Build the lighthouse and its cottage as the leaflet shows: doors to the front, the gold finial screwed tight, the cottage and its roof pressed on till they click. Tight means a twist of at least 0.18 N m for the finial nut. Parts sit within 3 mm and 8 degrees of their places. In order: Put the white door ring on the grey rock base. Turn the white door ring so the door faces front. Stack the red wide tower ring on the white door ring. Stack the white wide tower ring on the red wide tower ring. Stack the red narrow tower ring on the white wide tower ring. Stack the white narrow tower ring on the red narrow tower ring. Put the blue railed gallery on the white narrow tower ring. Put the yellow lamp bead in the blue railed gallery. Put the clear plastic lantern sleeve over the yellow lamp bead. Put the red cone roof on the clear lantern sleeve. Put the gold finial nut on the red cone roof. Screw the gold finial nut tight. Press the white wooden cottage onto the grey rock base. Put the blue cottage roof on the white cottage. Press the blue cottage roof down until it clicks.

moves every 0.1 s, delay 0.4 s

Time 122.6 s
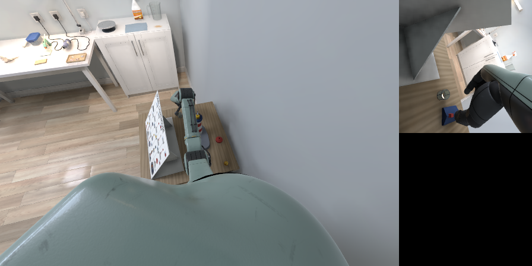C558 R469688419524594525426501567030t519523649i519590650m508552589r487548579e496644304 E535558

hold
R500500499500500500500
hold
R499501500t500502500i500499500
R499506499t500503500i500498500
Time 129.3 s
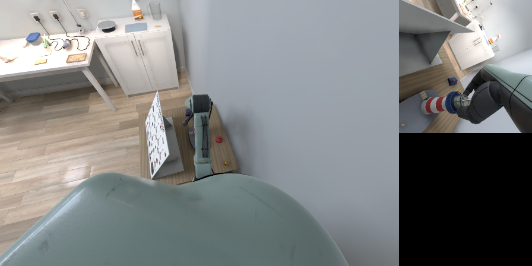C558 R497660382529594518446500584015t520534649i520581650m508554576r487552568e504658280 E535558

Rt501503499i501496499
Rt500499500i500501500
hold
Ri500501500
Rt500499500i500501500
Rt500498500i500502500
hold
Rt500498500m500500501r500500501
Rt500498500m500499506r500498505
Ri500499500m500498509r500499506
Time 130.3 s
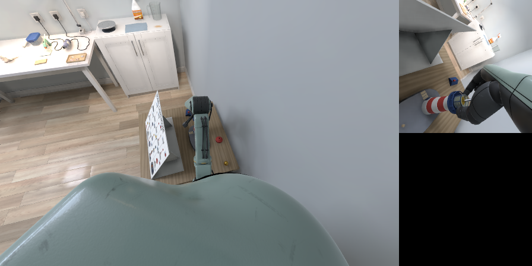C558 R497662382529594518446500584018t520532649i520583650m508554576r487552568e504658280 E535558

Rm500498509r500499506
Rm500500507r500499506
Rt500499500i500501500m499501505r500498505
R501492500t500497500i499503500m499500503r500498504
R501482500m499501504r500499503
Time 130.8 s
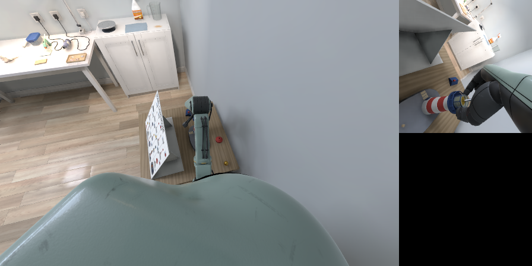C558 R497661382529594518446500584020t519529649i520584650m508552584r487551573e504658280 E535558

R506474504t500497500m500500502
R511470508
R512475508
R510482506
R505490503
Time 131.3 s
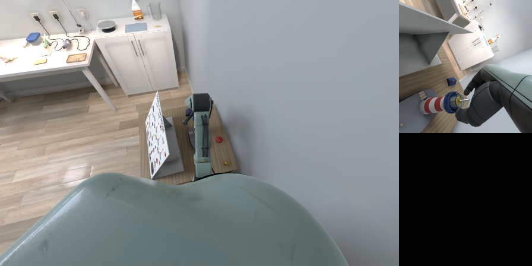C558 R498654383529594519446500584024t519526649i520587650m508552590r487548580e505656285 E535558

R501496501
hold
hold
Ri500501500
Rt500493501i499509501
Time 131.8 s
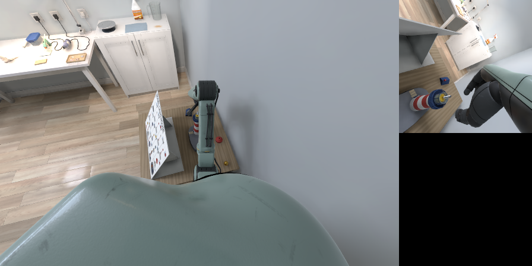C558 R502646385529594518446500584025t519526649i519587650m508552590r487548580e506652292 E535558

Rt500480502i499521502
Rt501471501i500532499
Rt500469498i501525498
Rt500479497i501518497
hold
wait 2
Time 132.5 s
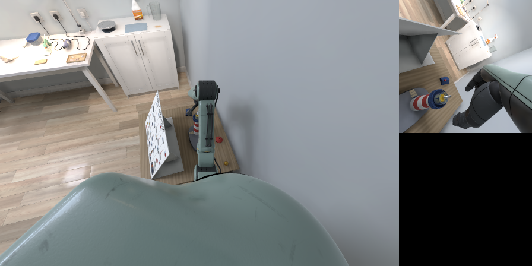C558 R502646385529594518446500584061t520502651i519613651m508552590r487548580e506652292 E535558

R508506498499504501500t500503501i500497501
R516514496498508503500t500507501i500494501
R523524493498512506500t500510501i500491501
R527532491497517508500t500511500i500490500
R527539488496521510500t500511500i500490500
